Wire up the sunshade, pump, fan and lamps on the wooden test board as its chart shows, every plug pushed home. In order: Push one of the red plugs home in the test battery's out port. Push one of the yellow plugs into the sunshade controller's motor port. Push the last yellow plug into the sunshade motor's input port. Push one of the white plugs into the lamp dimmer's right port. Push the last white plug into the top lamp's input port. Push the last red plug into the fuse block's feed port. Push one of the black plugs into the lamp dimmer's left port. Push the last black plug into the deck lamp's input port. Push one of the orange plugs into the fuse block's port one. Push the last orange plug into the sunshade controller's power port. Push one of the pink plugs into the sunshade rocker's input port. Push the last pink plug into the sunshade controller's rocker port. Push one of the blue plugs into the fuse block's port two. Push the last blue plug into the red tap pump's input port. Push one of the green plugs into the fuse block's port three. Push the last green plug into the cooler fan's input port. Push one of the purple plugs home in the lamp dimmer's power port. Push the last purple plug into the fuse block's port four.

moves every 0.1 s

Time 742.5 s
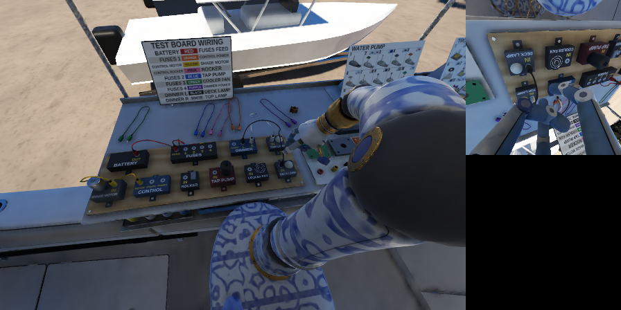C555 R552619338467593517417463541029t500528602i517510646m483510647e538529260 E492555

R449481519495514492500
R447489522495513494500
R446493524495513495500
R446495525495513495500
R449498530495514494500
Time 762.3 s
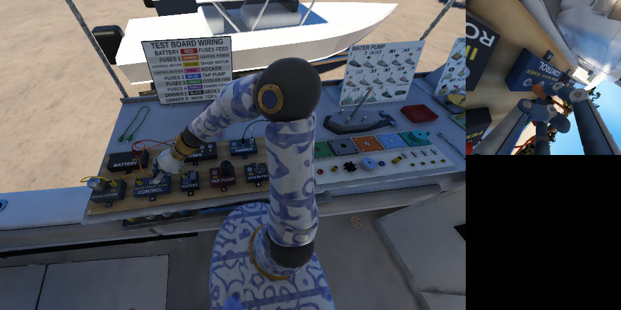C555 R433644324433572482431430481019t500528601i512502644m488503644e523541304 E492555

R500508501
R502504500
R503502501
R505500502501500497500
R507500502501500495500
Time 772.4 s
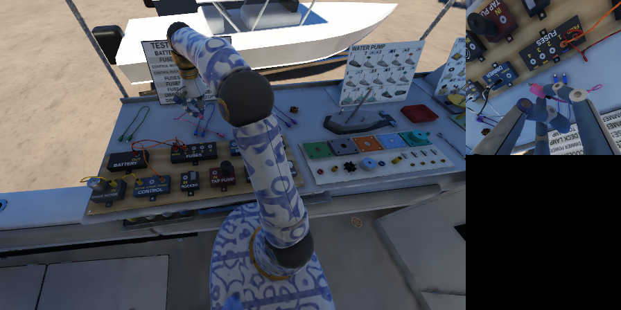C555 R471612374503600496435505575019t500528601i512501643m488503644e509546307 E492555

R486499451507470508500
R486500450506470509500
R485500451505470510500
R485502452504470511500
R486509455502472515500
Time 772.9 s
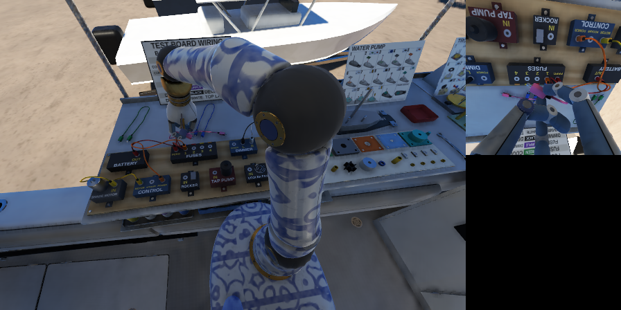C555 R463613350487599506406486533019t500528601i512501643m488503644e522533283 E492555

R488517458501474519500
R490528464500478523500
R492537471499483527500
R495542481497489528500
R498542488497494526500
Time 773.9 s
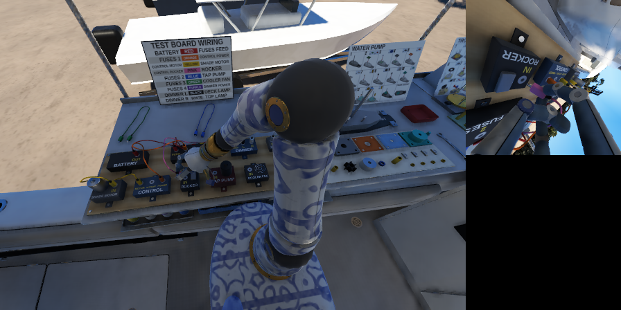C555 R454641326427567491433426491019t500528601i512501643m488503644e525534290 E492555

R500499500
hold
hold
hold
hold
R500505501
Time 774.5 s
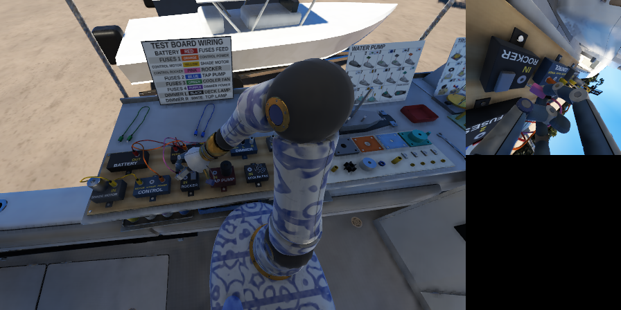C555 R454641327426567491434426491019t500528601i512501643m488503644e525534290 E492555

R501510502
R501510502
R501508501
R502504500
R504501501
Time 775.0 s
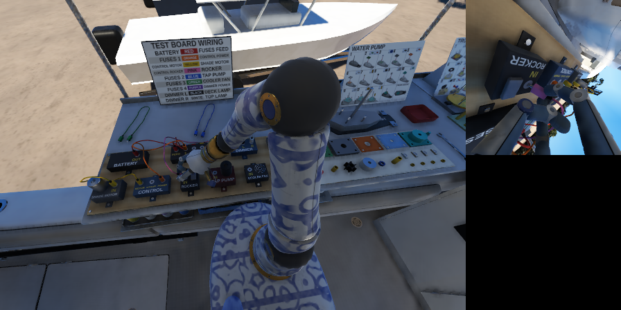C555 R454645327426567490434426491019t500528601i511503644m487504644e524536294 E492555

R507500502
R509499502
R510499502500500497500
R509500502500500493500
R505500501501500489500
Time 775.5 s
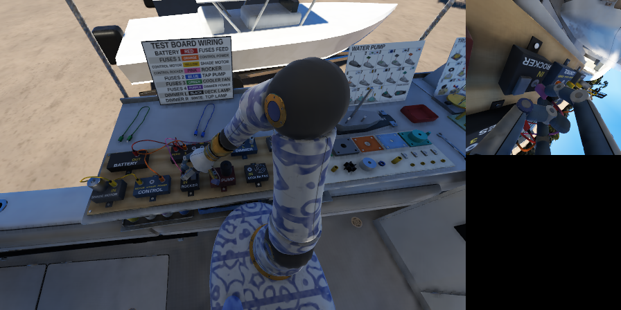C555 R459644328431571490429430491020t500528601i511505644m487505644e525535292 E492555

R501499500502499486500
R500499500503499485500
R499499500503500486500
R500500500501501491500
hold
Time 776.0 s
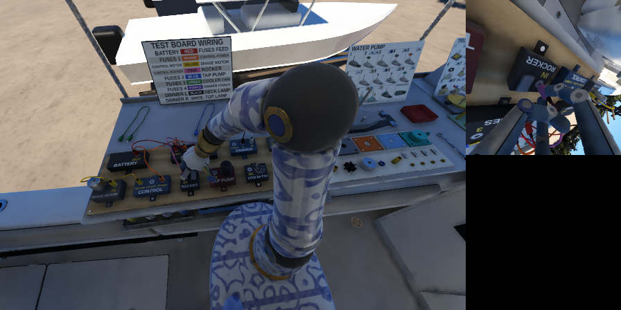C555 R459644328447585493416447489019t500528601i511505644m488505644e524533286 E492555

R500500500
hold
hold
hold
hold
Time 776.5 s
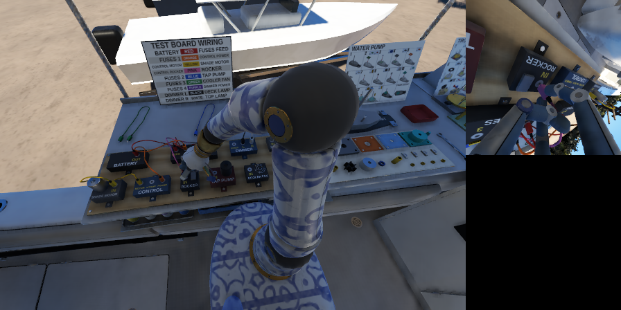C555 R459644328447585493416447489019t500528601i511504644m488504644e523533285 E492555

R500502499
R500504498
R500506498
R500507499
R500508499
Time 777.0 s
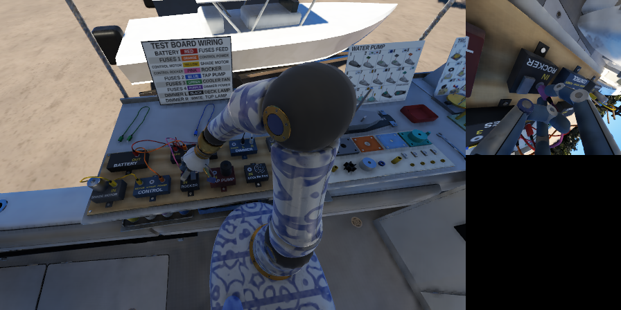C555 R459645328447584493416446489020t500528601i511505644m487505644e523533286 E492555

R499509499
R499509500
R499508500
R499509499
R499510499
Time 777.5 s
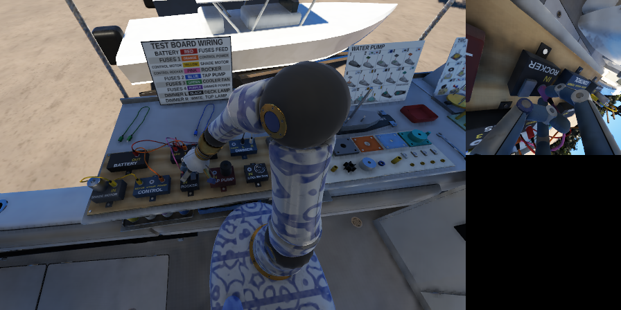C555 R459647328447584493416446489020t500528601i511506643m487506643e522534288 E492555

hold
R498509499
hold
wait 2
Ri508505499m493504500
Rm492505499
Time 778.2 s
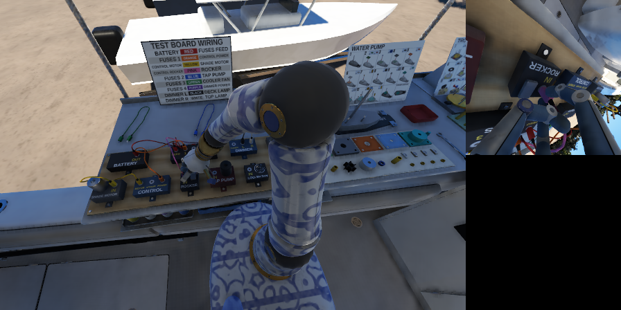C555 R459648328447584493416446489021t500528601i511506643m487507643e522534288 E492555

Rt500500501i508504498m492505498
Ri509504500m493504499
Ri502501503m500500502
Ri498498503m505498503
Ri495497502m507497502
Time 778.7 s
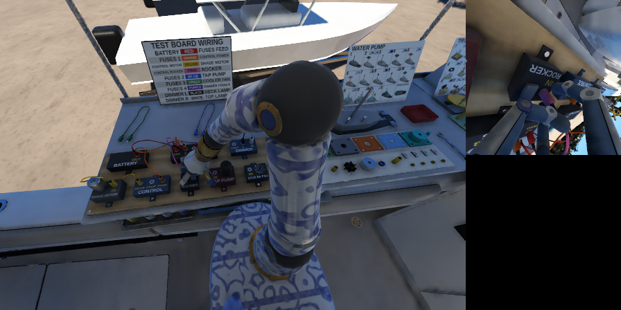C555 R459649327447585493416447489034t500528602i520512644m479511644e522534289 E492555

Ri497498503m504498503
hold
hold
hold
hold
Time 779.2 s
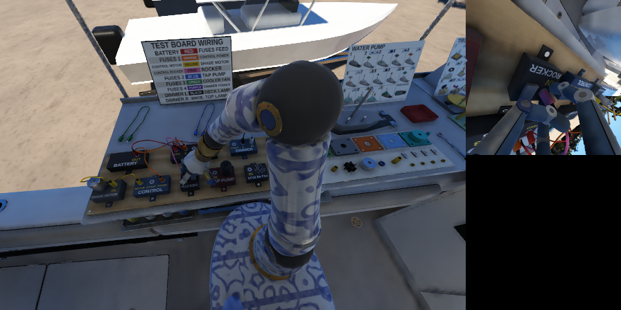C555 R459649327447585493416447489029t500528602i517510647m483509647e522534289 E492555

R504487501501500499500
R508472503501499498500
R509459506502497493500
R508452512502496487500
R510452524503495483500
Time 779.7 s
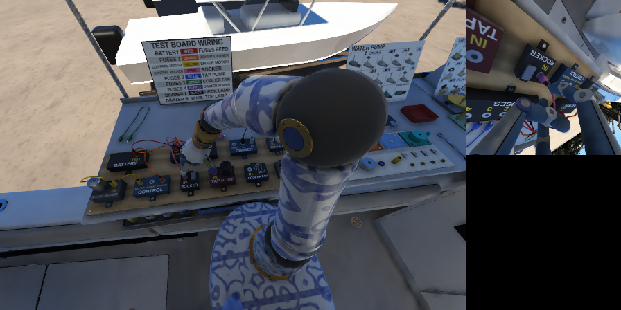C555 R462633330456590493412456485028t500528602i517510647m483509647e526531278 E492555

R514459535504494481500
R518473547503494483500
R520486554503495487500
R522495557503495490500
R523499557502495492500
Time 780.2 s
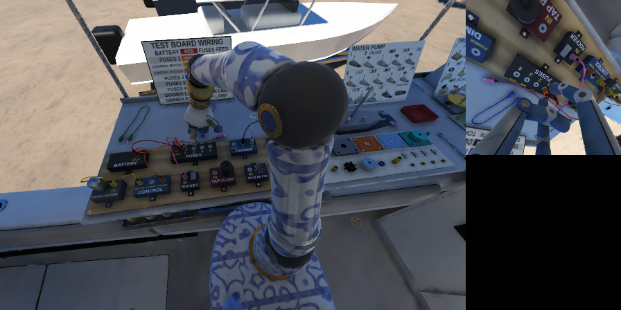C555 R474620355482598495405482474028t500528602i517510647m483509647e521535289 E492555

R523503557503495492500
R522508556503496492500
R520520551504496490500
R517533544505495488500
R512541532506495488500
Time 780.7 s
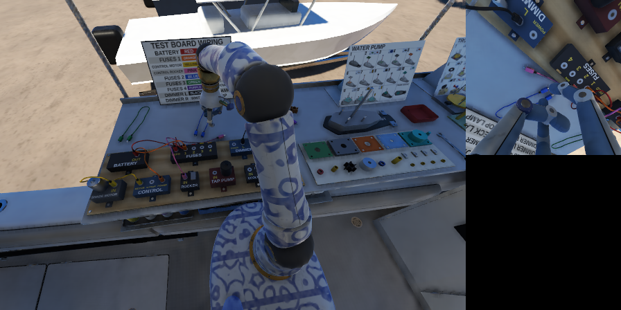C555 R485628383500600499406500465028t500528602i517510647m483509647e515546310 E492555

R507544520506497489500
R503538511505498491500
R502529507504498493500
R502517503503498496500
hold
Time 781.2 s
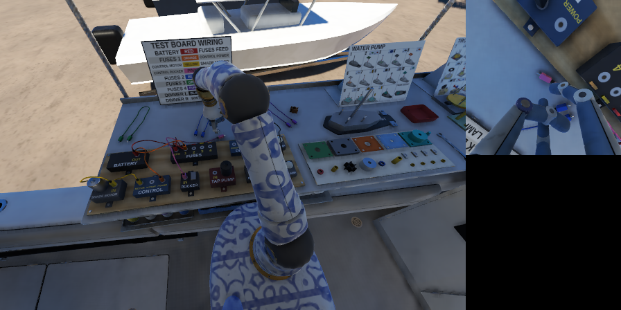C555 R488645389515599506409516461028t500528602i517510647m483509647e508553316 E492555

R500500500
hold
hold
hold
hold
hold
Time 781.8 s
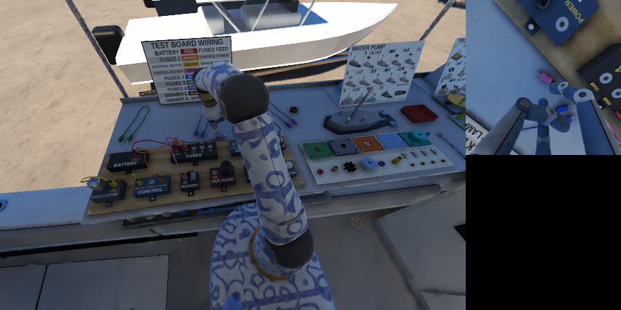C555 R488645390515599507409516461028t500528602i517510647m483509647e508553316 E492555

R502508500501500498500
R505516500501500496500e490506500
R506521499502500495500e488507501
R506521500502500495500
R504518500502500496500
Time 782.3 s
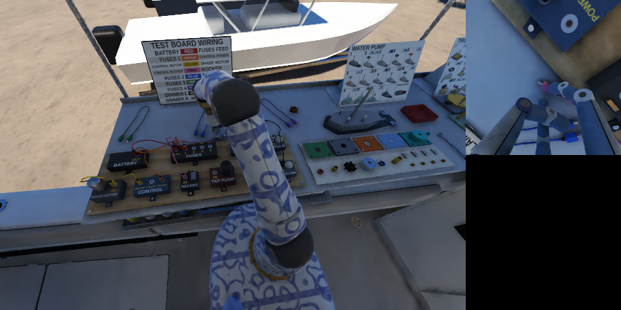C555 R491654390522597509411524461028t500528602i517510647m483509647e504556317 E492555

R502515500
R500508499
R500502500
R499500503
R497500507
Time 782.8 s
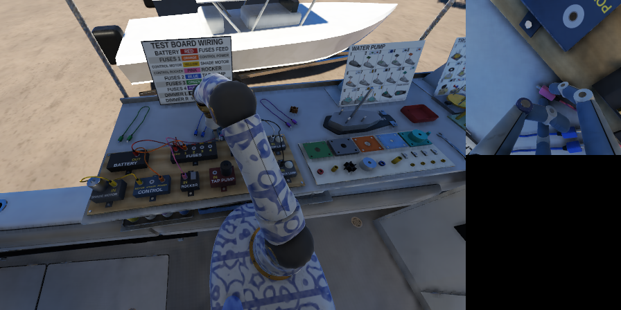C555 R491657391523597510411525462028t500528602i517510647m483509647e503557318 E492555

R496500508
R497500507
R498499505
R499497501500500501500
R498486498499500502500
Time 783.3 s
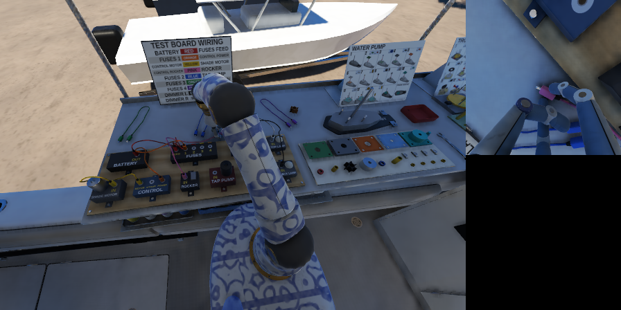C555 R490656393522597509411524462028t500528602i517510647m483509647e502559319 E492555

R497475496499500503500
R494472494498500504500
R492476493497500505500
R494485496498500504500
hold
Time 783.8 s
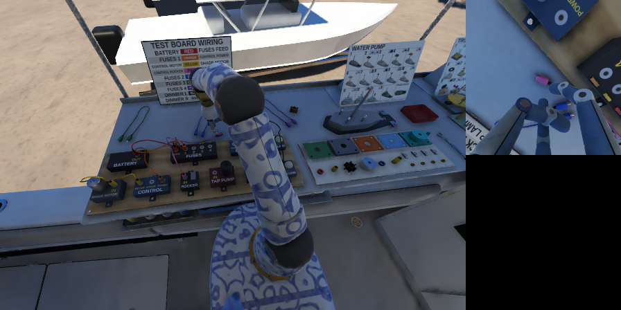C555 R486645390515599507409517461028t500528602i517510647m483509647e506554316 E492555

hold
hold
hold
R502515501501497498500
R504529503502494495500
